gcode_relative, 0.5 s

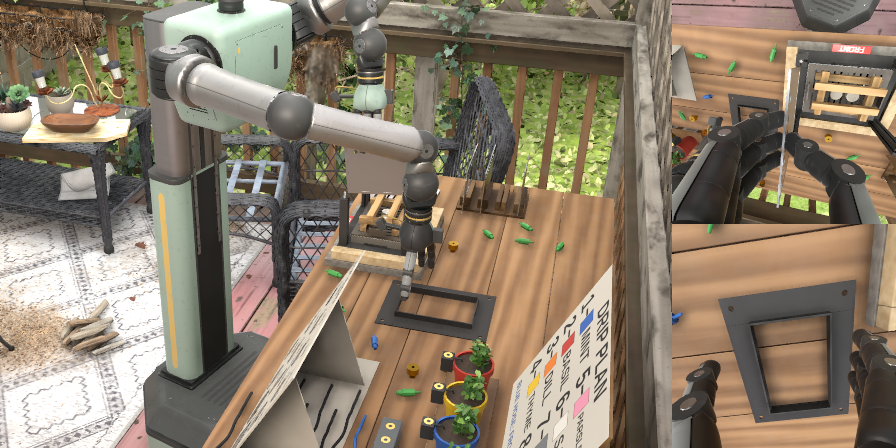R 645 -124 87, -1 1 -100, -21 98 1, 126, tips 0 -74 145, 23 73 147, 0 73 147, -23 73 146. L 454 4 317, 14 -14 -98, -25 95 -17, 0, tips 0 8 144, 23 -6 146, 0 -6 145, -23 -6 146. Base. Camera 1361 -1646 1113, -46 75 -47, 85 53 2

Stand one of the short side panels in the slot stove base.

T2 G91 G1 X-2.1 Y-0.8 Z-8.9 A-0.3 B1.1 C0.0 S0.0
T2 M100 (thumb) 0.0 0.6 1.1
T2 M100 (index) 0.0 0.9 0.1
T2 M100 (ring) 0.0 1.4 -0.9
